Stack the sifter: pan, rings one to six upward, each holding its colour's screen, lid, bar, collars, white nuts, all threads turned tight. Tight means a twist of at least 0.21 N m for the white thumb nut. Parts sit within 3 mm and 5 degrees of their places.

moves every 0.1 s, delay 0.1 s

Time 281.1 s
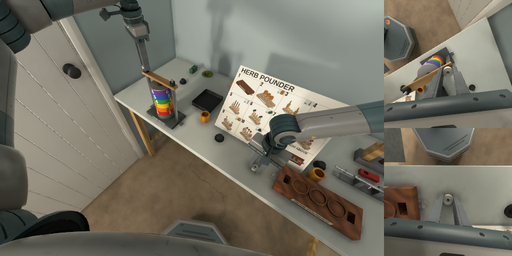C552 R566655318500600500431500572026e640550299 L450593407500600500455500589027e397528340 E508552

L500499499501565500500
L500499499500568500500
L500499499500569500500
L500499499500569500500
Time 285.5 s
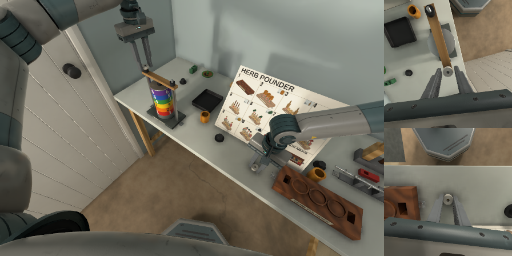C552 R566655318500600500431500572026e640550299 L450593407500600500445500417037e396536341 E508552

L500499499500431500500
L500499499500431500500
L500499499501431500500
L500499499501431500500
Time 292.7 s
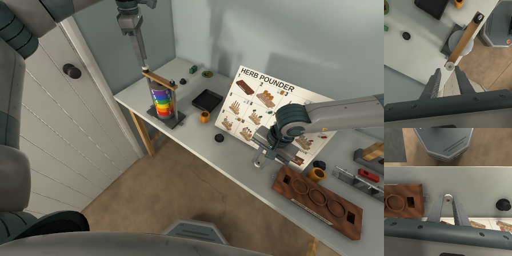C552 R566640318500600500431499572026e642538296 L445587411500600500501500400041e397533341 E508552

R486440510499495500500e490461502 L471518524
R478444516499491500500 L481521516
R468453524500487500500 L490516508
R461462530500484500500 L495509502
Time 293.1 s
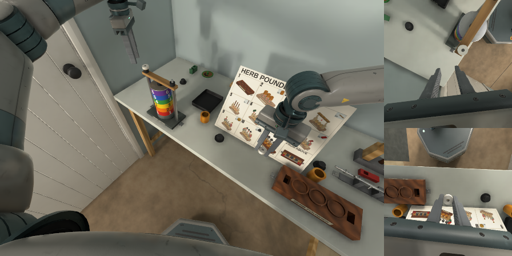C552 R561619322500600500426500567026e637525298 L436593420500600500501500400041e400536343 E508552

R456471534500482500500
R453477536500481500500e454487535
R452481537501481500500e452490534
R451482538501481500500e451493532
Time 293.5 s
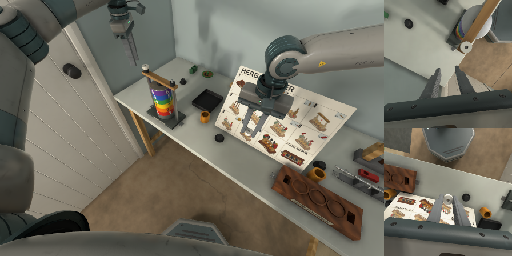C552 R545608334500600499413501549026e621519310 L435595420500600500501500400041e399536342 E508552

R452482537501481500500e453497529
R451482537501481501500e451499527
R452482537501481501500e451500525
R452482537501480501500e449501523
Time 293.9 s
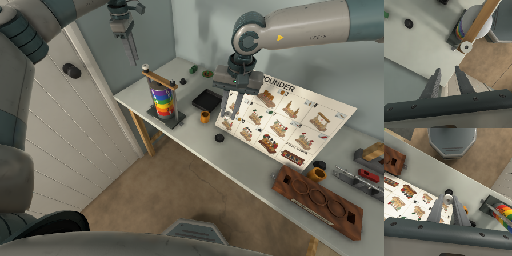C552 R528602348500600499404501527026e604518320 L435594420500600500501500400041e399536342 E508552

R452482537501480500500
R453482537501480500500
R452481538501481500500
R453481538501481501500
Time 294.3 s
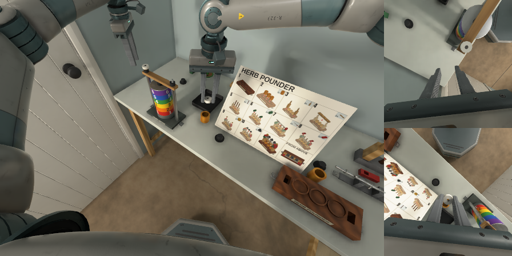C552 R511596362501600499400501503026e585518327 L435594420500600500501500400041e399536342 E508552

R453482537501481501500
R453482537501481500500
R454482536501481500500
R456483535502482500500
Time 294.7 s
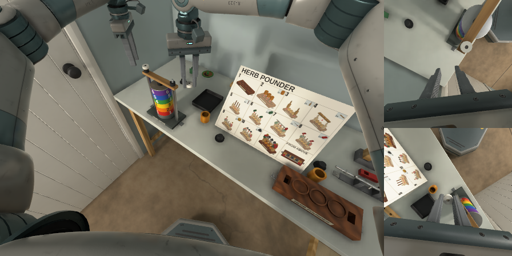C552 R493589375500600499402500479026e562521330 L435594420500600500501500400041e399536342 E508552

R463485530502484500500
R471488524502488500500
R482492514501492500500
hold
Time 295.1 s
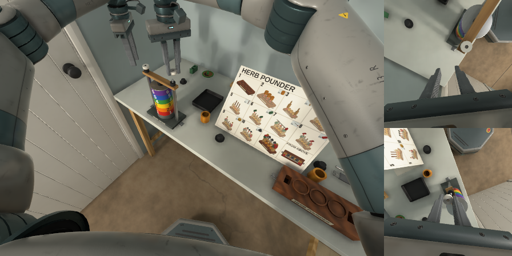C552 R480585386500600499408500461026e543523329 L435594420500600500501500400041e400536342 E508552

R500498501
hold
hold
hold
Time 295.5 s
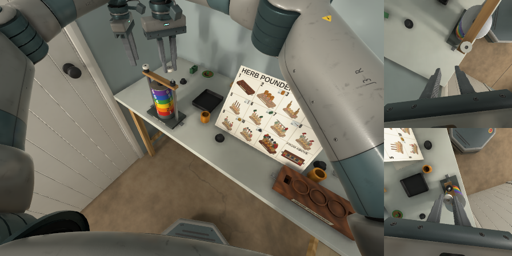C552 R479584387500600500409500459026e542523329 L435594420500600500501500400041e400536342 E508552

hold
hold
R502499497
hold
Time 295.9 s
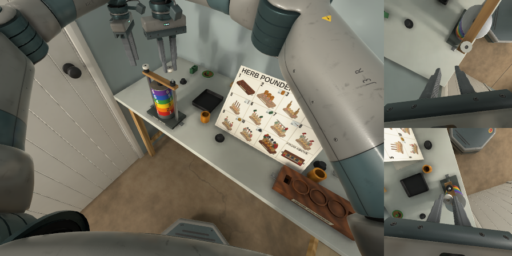C552 R479584387500600500409500459026e542523329 L435594420500600500501500400041e400536342 E508552

hold
hold
R504504489
R507510482
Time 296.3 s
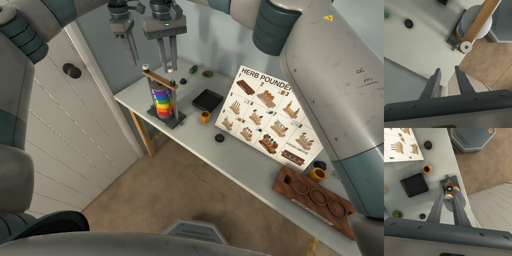C552 R479584387500600500409500460026e543523329 L435594420500600500501500400041e400536342 E508552

R508512482
R506510490500500501500
R502508496
R500506498e497503501 L500499499
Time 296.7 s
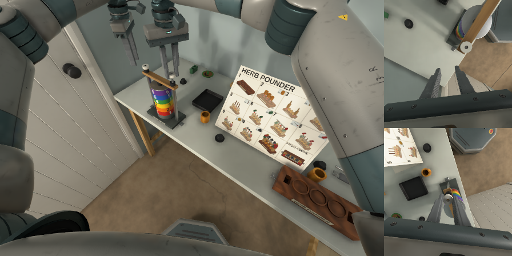C552 R481588382500600500409500459026e549524331 L435594420500600500501500400041e399536342 E508552

R500505498
R501503498
hold
hold
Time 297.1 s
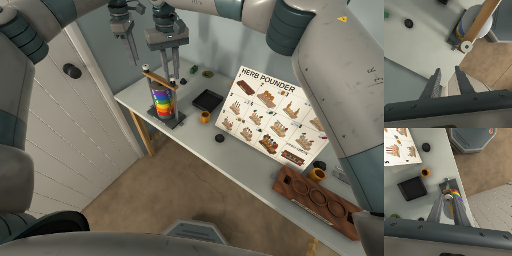C552 R481591382500600500409500459026e550524331 L435595420500600500501500400041e400536342 E508552

hold
hold
R501500498500509500500
R501501498500524500500
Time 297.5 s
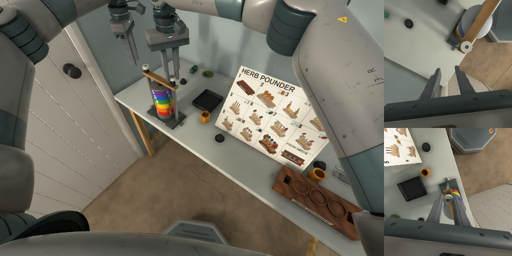C552 R481591382500600500408500462026e550524331 L435595420500600500501500400041e400536342 E508552

R501501498500537500500
R501501498500544500500
R501500498500546500500
R501500498500547500500
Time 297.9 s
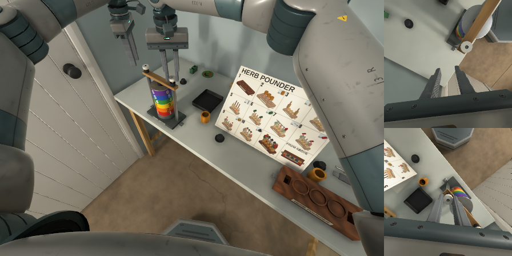C552 R481592382500600500401500510026e550523330 L435595420500600500501500400041e400536342 E508552

R501501498500547500500
R501502498500547500500
R501502499500546500500
R502501499500546500500
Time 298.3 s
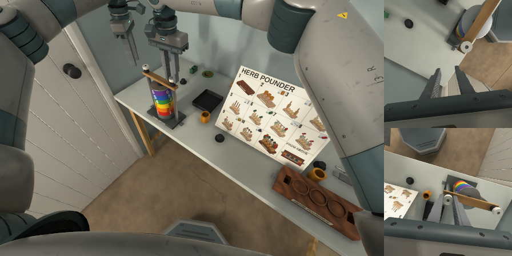C552 R481592382500600500422500563026e549522330 L435595420500600500501500400041e400536342 E508552

R502501499500547500500
R502502499500547500500
R502502498500547500500
R502501498500547500500
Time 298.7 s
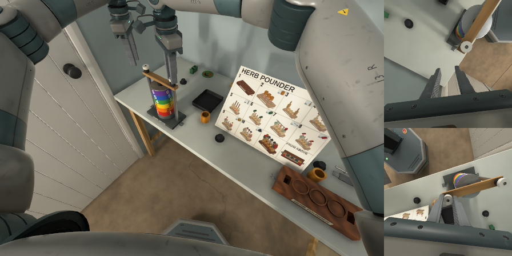C552 R481592382500600500469500595026e549520330 L435595420500600500501500400041e400536342 E508552

R502501498500547500500
R502502498500547500500
R502502498500546500500
R502501498500546500500
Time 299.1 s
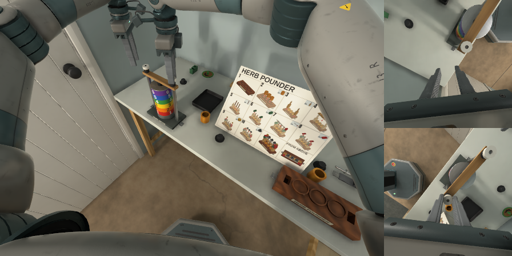C552 R481592382500600500526500597026e548518329 L435595420500600500501500400041e400536342 E508552

R502501498500546500500
R502502498500547500500
R502502498500547500500
R502502498500547500500
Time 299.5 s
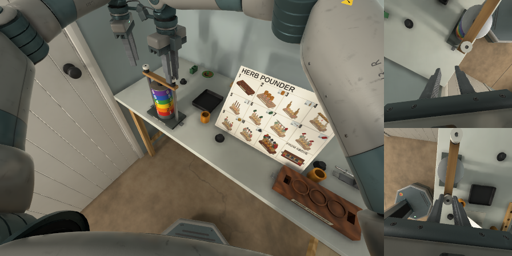C552 R481593383500600500574500567026e547516328 L435595420500600500501500400041e400536342 E508552

R502501498500547499500
R502501498500546499500
R501502497500546500500
R501502497500546500500
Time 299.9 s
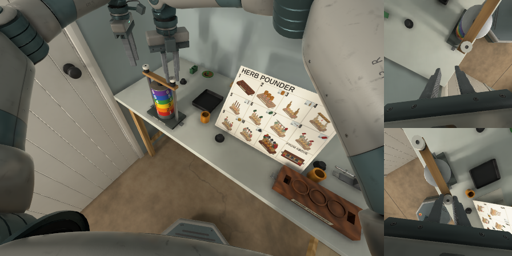C552 R481593383500600500599500516026e546513327 L435595420500600500501500400041e400536342 E508552

R501502497500547500500
R501501497499547500500
R501502497499547500500
R501502497500546500500
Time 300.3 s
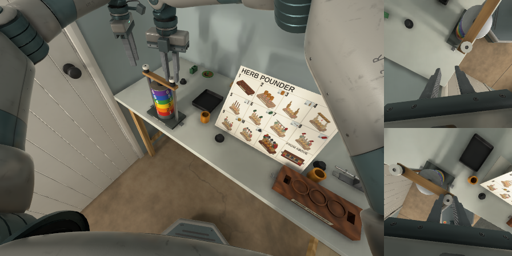C552 R481593383500600500591500460026e544511326 L435595420500600500501500400041e400536342 E508552

R501502497500546500500
R501501498500546500500
R501502498499547500500
R501502498499547500500
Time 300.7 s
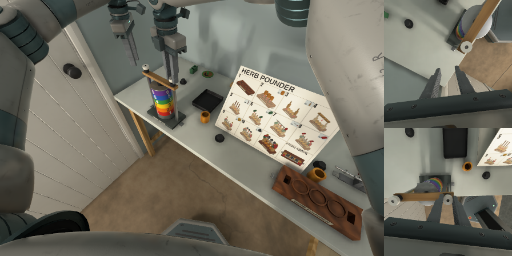C552 R481593383500600500555500417026e543508324 L435595420500600500501500400041e400536342 E508552

R501502498500547500500
R501502498500547500500
R501502498500546500500
R501501498500545500500
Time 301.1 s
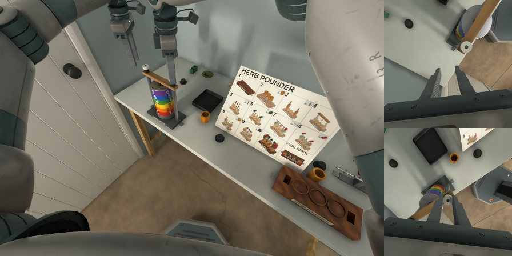C552 R481593383500600500500500400026e540505323 L435595420500600500501500400041e400536342 E508552

R501501498500533500500
R501501498500518500500
hold
hold
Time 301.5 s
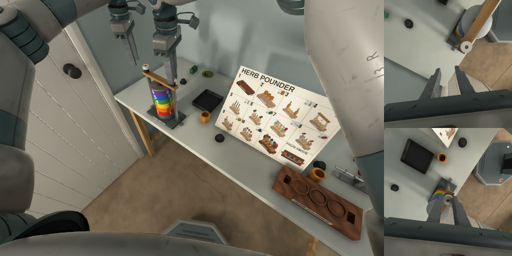C552 R481593382500600500471500404026e539504322 L435595420500600500501500400041e400536342 E508552

R501501498500500500500
hold
R501499498
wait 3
R501499499500500500512
hold
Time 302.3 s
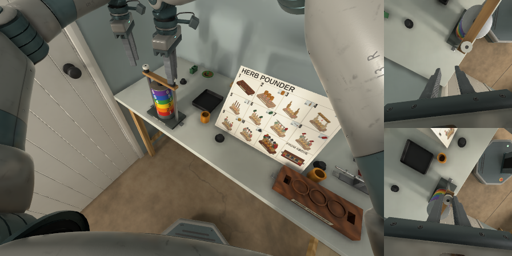C552 R481593382500600500471500404026e539504321 L435595420500600500501500400041e400536342 E508552

hold
R501500498500485500500e505513507
R501501497500461500500e513522513
R501501498500442500500e517529516
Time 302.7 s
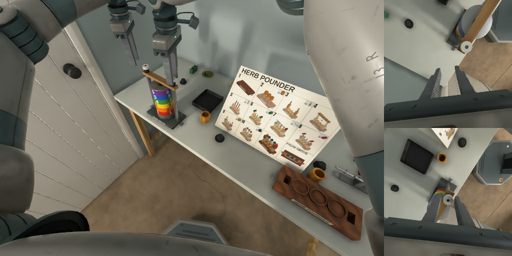C552 R481593382500600500480500402038e541506323 L435595420500600500501500400041e400536342 E508552

R502501499500433500500
R502500499500431500500
R501499498500430500500
R500498498500430500500
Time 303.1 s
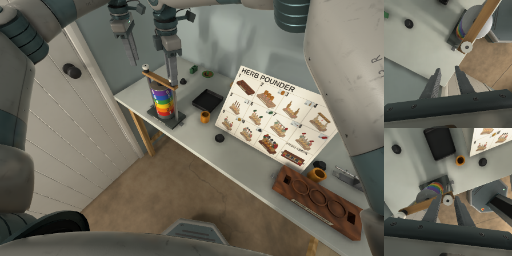C552 R481593382500600500557500418038e545513327 L435595420500600500501500400041e400536342 E508552

R501499499500430500500
R501499499500430500500
R501499499500430500500
R501499498500430501500
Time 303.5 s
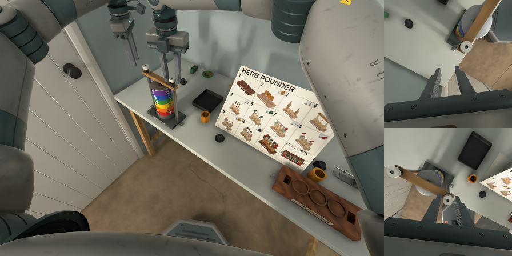C552 R481593382501600500599499490038e547518328 L435595420500600500501500400041e400536342 E508552

R501499498500430500500
R501499499500430500500
R501499499500430500500
R501499499500430501500
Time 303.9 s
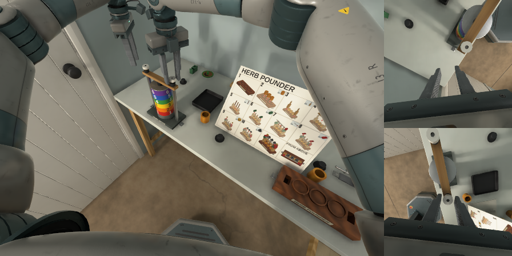C552 R481593382500600500572500569038e549522330 L435595420500600500501500400041e400536342 E508552

R501499498500430500500e499509502
R501499498500430500500
R500499498500430500500
R501499498500430500500
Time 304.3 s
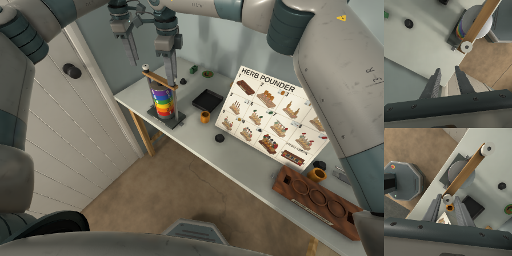C552 R481593382500600500495500600038e549524331 L435595420500600500501500400041e400536342 E508552

R502499499500431500500
R501499499500430500500
R501499498500430500500
R501498498500430500500
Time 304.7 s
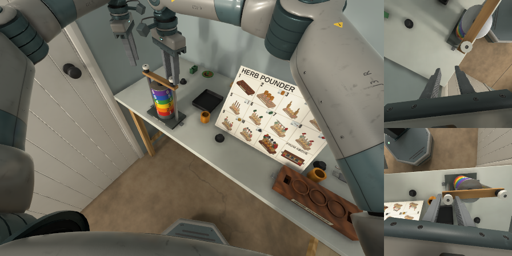C552 R481593382500600500421500561038e550527331 L435595420500600500501500400041e400536342 E508552

R501499498500430500500
R501499499500430500500
R501499498500430500500
R501498498500445500500
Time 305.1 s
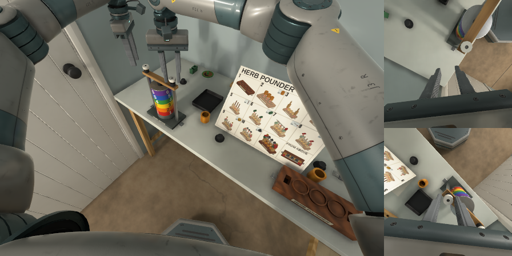C552 R481593382500600500402500480038e550530332 L435595420500600500501500400041e400536342 E508552

R501499498501468500486
hold
hold
hold
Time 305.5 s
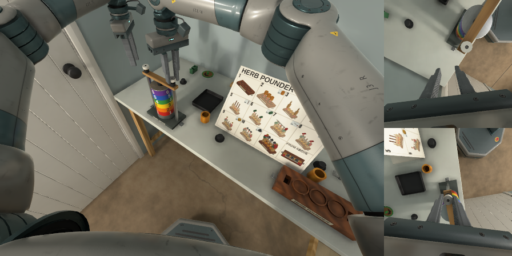C552 R481593382500600500417500444026e551530332 L435595420500600500501500400041e400536342 E508552

hold
R501499499500515500496
R501499499500538500500e494496499
R501499499500558500500
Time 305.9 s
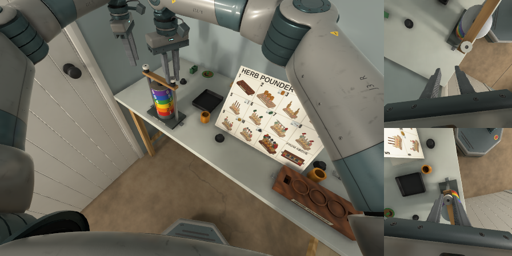C552 R481593382500600500408500460026e551530332 L435595420500600500501500400041e400536342 E508552

R501499499500566500500
R501499499500568500500
R501499499500569500500
R501499499500569500500
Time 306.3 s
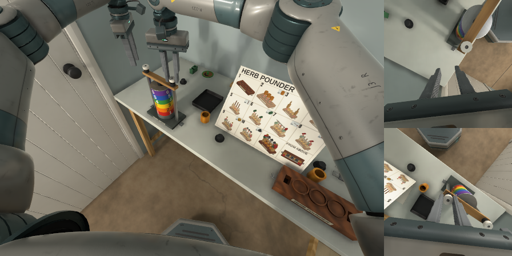C552 R481593382500600500408500540026e550528331 L435595420500600500501500400041e400536342 E508552

R501499498500569500500
R501499498501569500500
R501499498501569500500
R501499498500569500500e494493498
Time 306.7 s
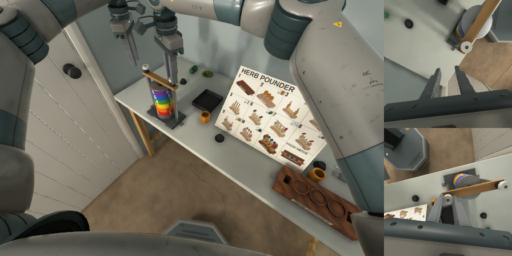C552 R481593382500600500469500595026e550525331 L435595420500600500501500400041e400536342 E508552

R501499498500569500500
R501499499500569500500
R501499499501569500500
R501499499501570500500
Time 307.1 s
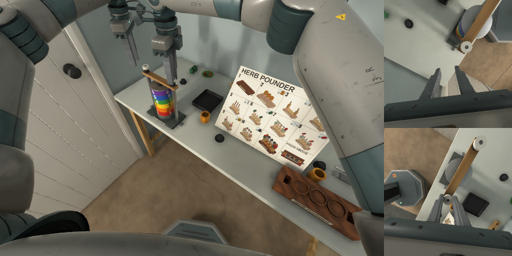C552 R481593382500600500551500586026e549522330 L435595420500600500501500400041e400536342 E508552

R501499499501570500500
R501499499501569500500
R501499499501569500500
R501499499500569500500e492491496
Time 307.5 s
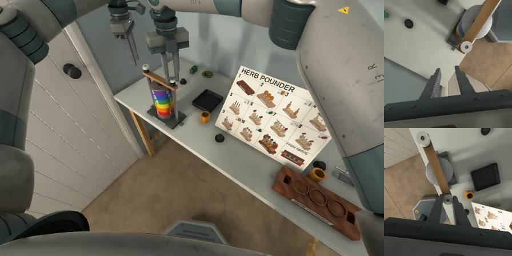C552 R481593382500600500598500518026e548519329 L435595420500600500501500400041e400536342 E508552

R501499499500570500500
R501499499500571500500
R501499499501572500500
R501499499501573500500
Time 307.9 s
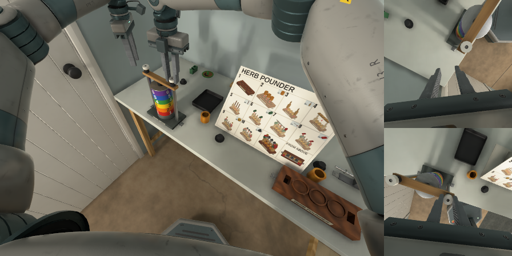C552 R481593382500600500578500437026e546515327 L435595420500600500501500400041e400537342 E508552

R501499499500573500500
R501499499500572500500
R501499499500572500500
R501499499500572500500
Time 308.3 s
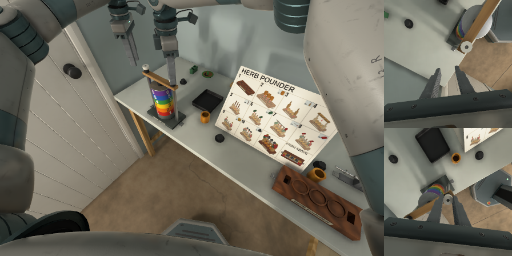C552 R481593382500600500500500400026e544510326 L435595420500600500501500400041e400537342 E508552

R501499499500555500500
R501499498500531500500
hold
hold
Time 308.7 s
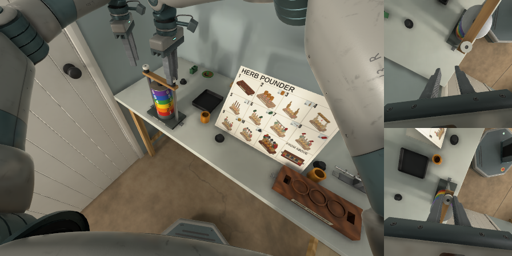C552 R481593382500600500452500412026e542508324 L435595420500600500501500400041e400537342 E508552

hold
R501499498500500500511
hold
hold
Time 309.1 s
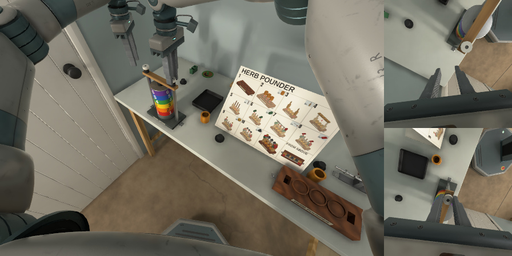C552 R481593382500600500452500412037e542508324 L435595420500600500501500400041e400536342 E508552

R502499499
R502499499500499500500
R502499499500483500500
R501499498500461500500
R501499498500442500500
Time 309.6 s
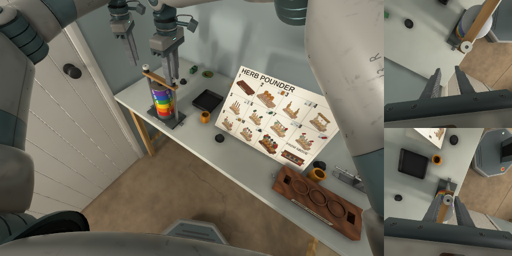C552 R481593382500600500462500407037e543509325 L435595420500600500501500400041e400537342 E508552

R501499499500434500500
R501499499500432500500
R501499498500432500500e502513505
R501499498501432500500
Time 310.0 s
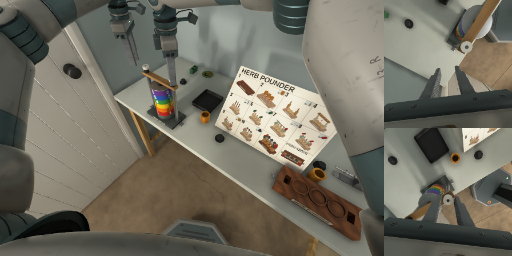C552 R481593382500600500539500408037e545513327 L435595420500600500501500400041e400536342 E508552

R501499498501432500500
R501499499500432500500
R501500499500432500500
R501499499500432500500
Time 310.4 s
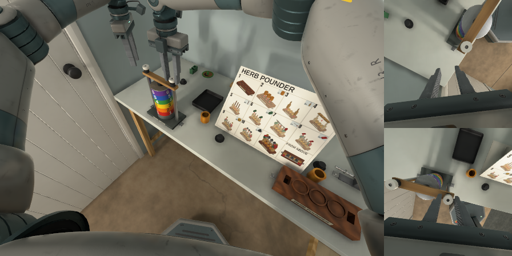C552 R481593382500600500595500468037e547517328 L435595420500600500501500400041e400537342 E508552

R501499498500432500500
R501499498500432500500
R501499498500432500500
R501499498500433500500
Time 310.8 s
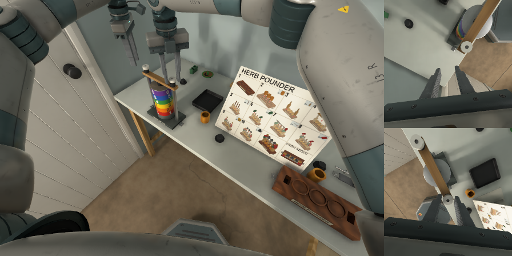C552 R481593382500600500587500549037e549521330 L435595420500600500501500400041e400537342 E508552

R501499499500432500500
R501499499500432500500
R502499499500432500500
R501499498500432500500
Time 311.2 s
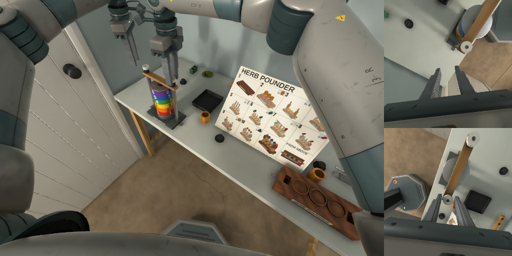C552 R481593382500600500523500597037e550524331 L435595420500600500501500400041e400537342 E508552

R501499498500432500500
R501499498500432500500
R501499498500432500500e497506501
R501499498500432500500
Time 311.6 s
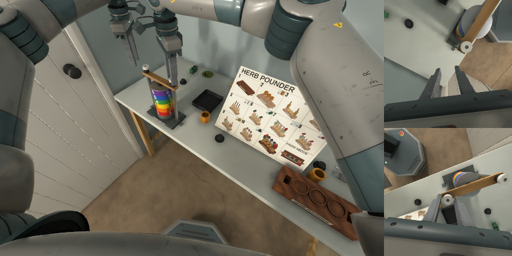C552 R481593382500600500443500582037e550527331 L435595420500600500501500400041e400537342 E508552

R501499498500432500500
R501499498500432500500
R501499499500432500500
R501499499500432500500
